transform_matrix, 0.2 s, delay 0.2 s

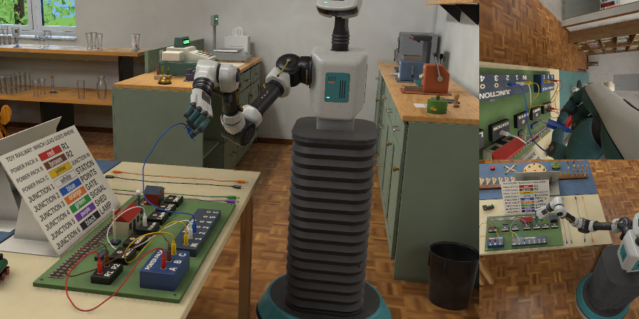R 619 -416 1045, 35 -49 -79, 79 62 -3, 1, tips 18 35 106, 19 56 108, 6 46 62, -11 43 56, -22 42 51. Base. Camera 2184 29 1416, -95 -18 -26, -19 98 2
matrix: -0.507 0.786 0.353 0.619 0.613 0.617 -0.493 -0.416 -0.606 -0.034 -0.795 1.045; gripper: 0.001; thumb: 0.018 0.035 0.106; index: 0.019 0.056 0.108; middle: 0.006 0.046 0.062; ring: -0.011 0.043 0.056; little: -0.022 0.042 0.051
base: 0.000 0.000 0.000

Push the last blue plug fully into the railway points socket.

matrix: -0.507 0.786 0.353 0.619 0.613 0.617 -0.493 -0.415 -0.606 -0.033 -0.795 1.045; gripper: 0.000; thumb: 0.019 0.042 0.103; index: 0.019 0.049 0.104; ring: -0.011 0.044 0.055; little: -0.021 0.042 0.051
